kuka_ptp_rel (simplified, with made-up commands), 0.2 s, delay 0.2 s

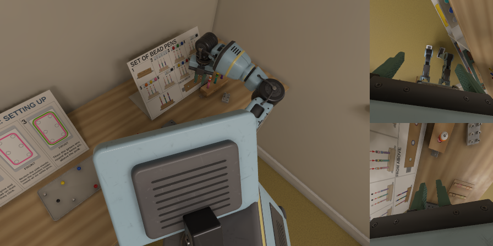R joints 111 132 -71 97 -80 99 -110, 122 -708 940, 0 0 -100, -97 23 0, 21. L joints 152 38 -78 124 126 -101 92, 339 135 1044, 0 0 -100, 0 -100 0, 110. Torso joints 307. Base. Camera 217 66 1741, -4 -55 -83, -100 -5 8

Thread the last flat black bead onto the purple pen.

R: PTP_REL {A1 -0.21, A2 -2.56, A3 0.47, A4 6.51, A5 0.44, A6 -1.18, A7 8.96}
L: PTP_REL {A1 -0.09, A2 0.01, A3 -0.05, A4 0.07, A5 -0.08, A6 0.07, A7 0.02}
